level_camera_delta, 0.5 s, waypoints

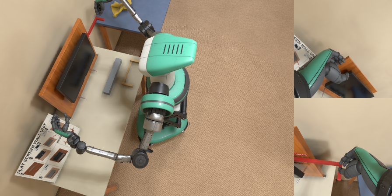R -391 1203 1161, -28 85 -45, -87 -3 48, 9, tips 15 33 124, 21 56 126, 4 57 125, -13 56 122, -27 58 109. L -512 1101 319, -15 -4 99, 99 -3 15, 38, tips 15 -20 124, 21 -73 125, 4 -73 126, -13 -73 122, -27 -75 109. Base. Camera 2302, -2 93 36, 100 2 0

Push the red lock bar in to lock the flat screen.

R519541537485510505491t500507500i500494500m500494500r500495500l500495500 L500500500500500500501t500500500i500500500m500500500r500500500l500501500 B500500500
